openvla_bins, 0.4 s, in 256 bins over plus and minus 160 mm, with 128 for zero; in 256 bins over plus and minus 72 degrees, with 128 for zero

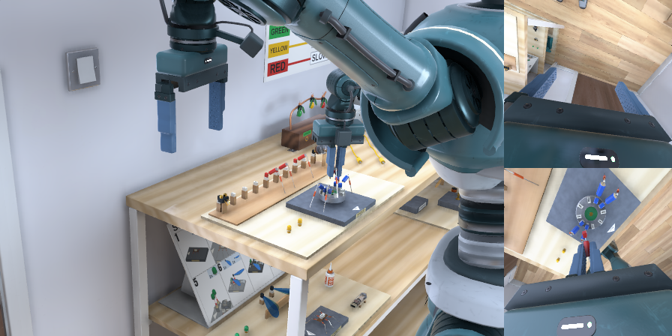R 194 7 1408, -4 93 37, 98 -3 20, 9. L -84 -52 861, -3 93 37, -48 31 -82, 110. Base. Camera 647, 3 -93 -37

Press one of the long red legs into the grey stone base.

137 146 135 128 132 129 0 128 128 128 128 128 128 255 128 128 128
